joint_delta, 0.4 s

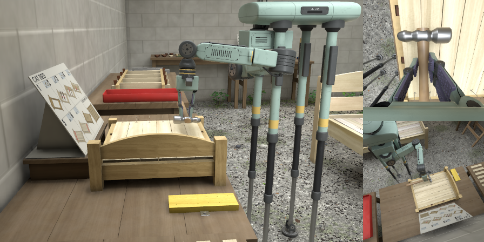R joints -106 99 79 117 -95 -95 79, 530 341 158, 5 13 -99, 100 0 5, 23. Torso joints 595. Base. Camera 646 1659 489, -7 -96 -26, -100 8 -1

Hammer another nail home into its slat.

R498468549518550531493477 B500500500
